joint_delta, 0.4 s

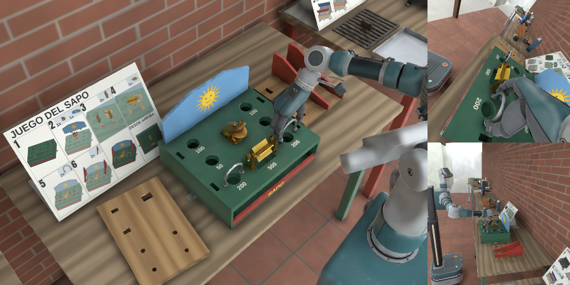R joints 76 80 -86 87 124 -70 -79, 462 -372 145, -1 -1 -100, 22 98 -1, 61, tips 14 7 124, 24 89 125, 6 77 125, -10 43 56, -22 42 51. Torso joints 683. Base. Camera 36 442 1152, 42 -48 -77, -76 -65 -1

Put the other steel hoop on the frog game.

R501501502502499498502502t500499500i500501500m500501500r500500500l500500500 B500500500
